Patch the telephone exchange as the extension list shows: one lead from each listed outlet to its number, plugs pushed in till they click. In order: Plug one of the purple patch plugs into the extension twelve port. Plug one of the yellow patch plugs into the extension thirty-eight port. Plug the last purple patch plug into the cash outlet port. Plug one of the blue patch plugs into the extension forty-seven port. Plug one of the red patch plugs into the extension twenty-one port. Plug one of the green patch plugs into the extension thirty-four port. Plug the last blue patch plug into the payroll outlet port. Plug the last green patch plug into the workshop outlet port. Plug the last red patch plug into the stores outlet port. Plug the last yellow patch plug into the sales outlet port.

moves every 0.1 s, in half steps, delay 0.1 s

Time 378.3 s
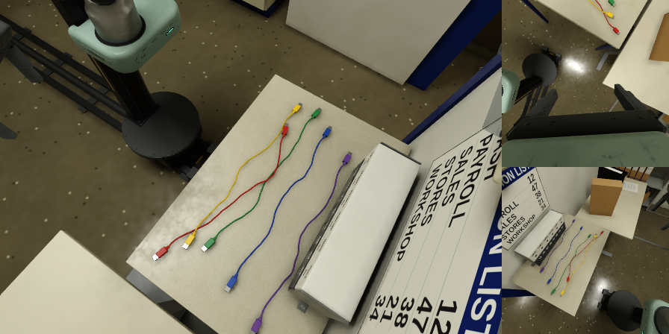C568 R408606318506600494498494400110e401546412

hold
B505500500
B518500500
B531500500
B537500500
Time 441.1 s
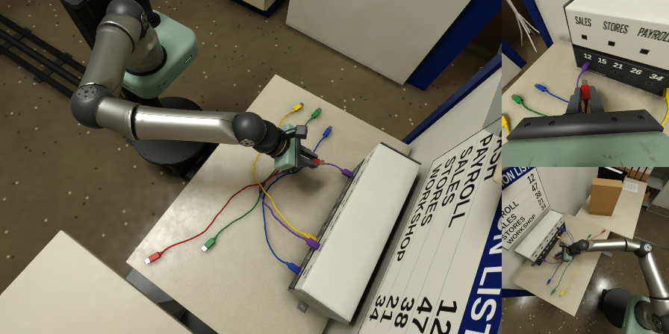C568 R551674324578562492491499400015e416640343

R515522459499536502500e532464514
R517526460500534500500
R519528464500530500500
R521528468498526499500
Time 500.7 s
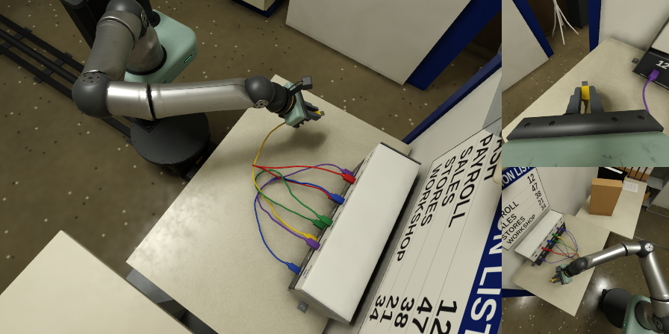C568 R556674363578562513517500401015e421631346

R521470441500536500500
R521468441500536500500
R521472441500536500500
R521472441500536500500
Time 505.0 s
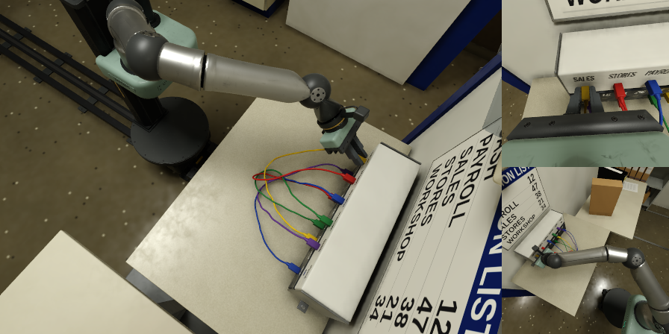C568 R579665323565562456445499417015e451619361

R499502502500502500511
hold
R499498502
hold
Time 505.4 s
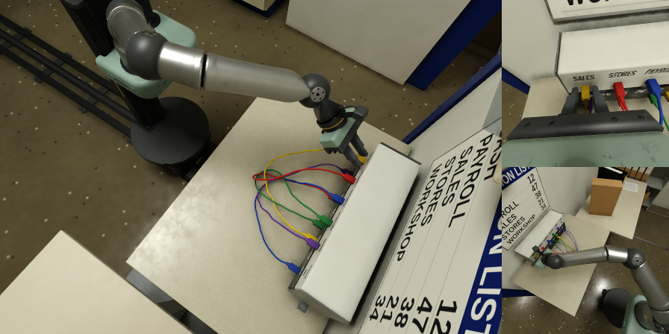C568 R579665324565562456444499417026e451619361

hold
R496494502
R490484507500500500504
R478470513
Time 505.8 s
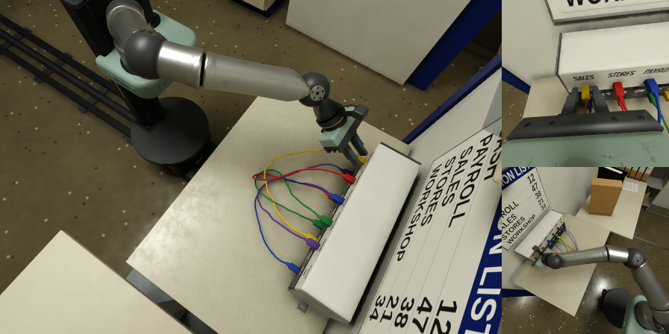C568 R578664324565562456444499417026e451618361

R466458520500500500512
R451450529
R443446537500500500516e440448508
R434442543
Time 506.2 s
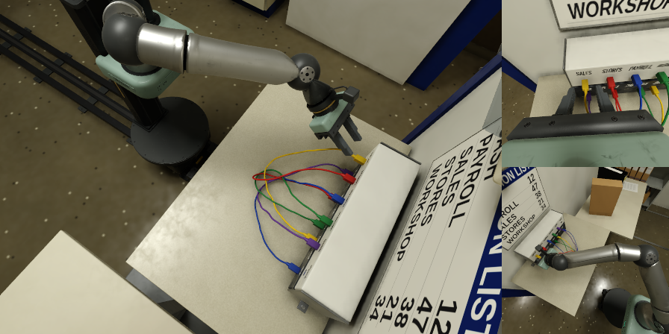C568 R569655330565562456444499417053e443609362

R430446545502498501514
R432450545
R440456538502500501508
R452464532
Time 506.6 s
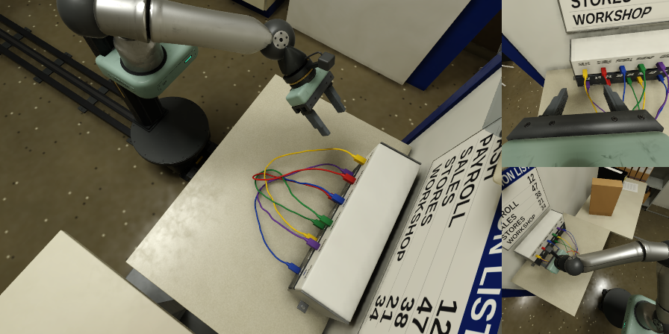C568 R555643339565562456445500417077e428597367

R462474524e464478516
R477484515
R487490508
R495494504
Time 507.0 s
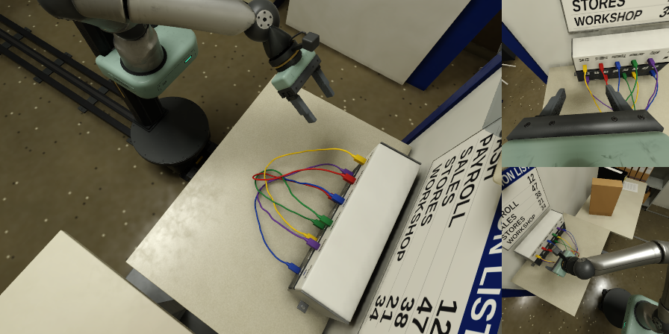C568 R547638344565562456445500417077e420591371

R499498502500500500503
hold
hold
hold
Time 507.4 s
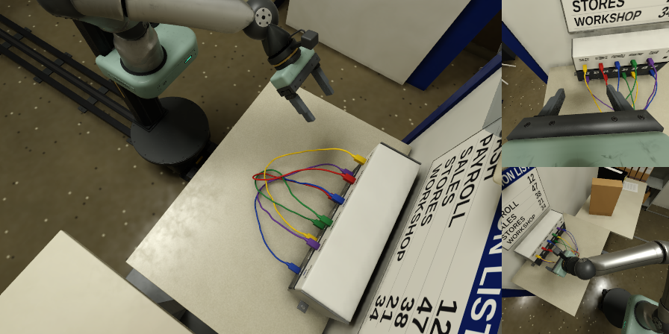C568 R547637344565562456444500417080e419590372

hold
hold
hold
hold
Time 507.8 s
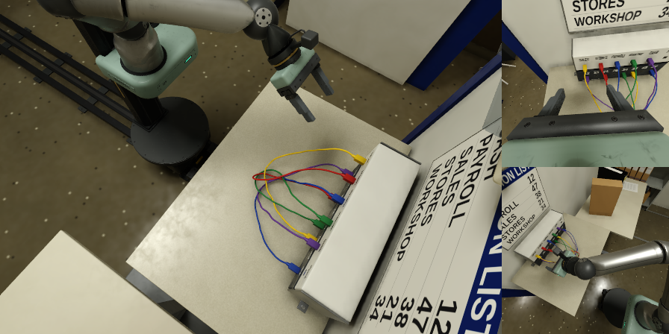C568 R547637344565562456444500417080e419590372

hold
hold
hold
hold
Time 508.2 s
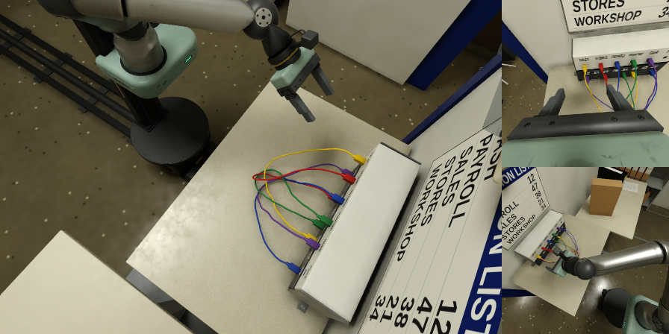C568 R547637344565562456444500417080e419590372

done
